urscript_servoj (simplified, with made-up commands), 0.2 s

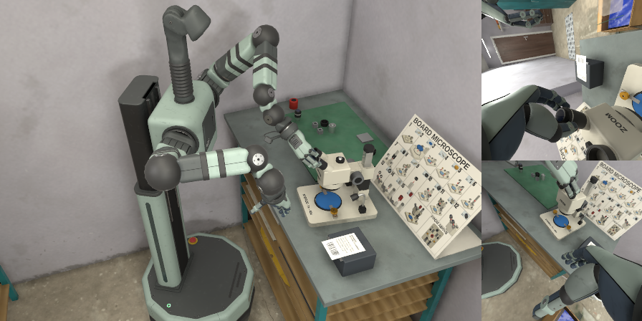R joints 162 56 27 106 63 -49 -74, 378 -307 253, -48 5 -88, 71 60 -35, 81, tips 13 -10 103, 18 89 104, 3 90 105, -11 90 102. L joints 135 5 66 114 49 23 -64, 497 -58 251, 68 26 -69, -35 94 1, 22, tips 13 -22 104, 21 -56 105, 5 -58 105, -8 -36 46. Torso joints 705. Base. Camera 527 -1217 1209, -18 75 -64, 98 20 -4
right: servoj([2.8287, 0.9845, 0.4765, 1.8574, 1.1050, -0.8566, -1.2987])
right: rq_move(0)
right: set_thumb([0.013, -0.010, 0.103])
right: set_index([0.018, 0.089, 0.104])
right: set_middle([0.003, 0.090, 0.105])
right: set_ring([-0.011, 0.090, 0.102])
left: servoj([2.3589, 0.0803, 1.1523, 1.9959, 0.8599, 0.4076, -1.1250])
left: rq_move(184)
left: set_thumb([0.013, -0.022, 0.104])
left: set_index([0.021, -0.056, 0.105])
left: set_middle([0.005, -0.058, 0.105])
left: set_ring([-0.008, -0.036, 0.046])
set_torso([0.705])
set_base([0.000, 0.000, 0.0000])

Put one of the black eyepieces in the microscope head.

right: servoj([2.8277, 0.9837, 0.4769, 1.8568, 1.1046, -0.8568, -1.2985])
right: set_middle([0.003, 0.089, 0.105])
left: servoj([2.3575, 0.0808, 1.1504, 1.9951, 0.8591, 0.4083, -1.1270])
left: rq_move(179)
left: set_thumb([0.013, -0.021, 0.104])
left: set_index([0.020, -0.057, 0.105])
left: set_ring([-0.008, -0.035, 0.047])
set_base([0.000, 0.000, 0.0002])
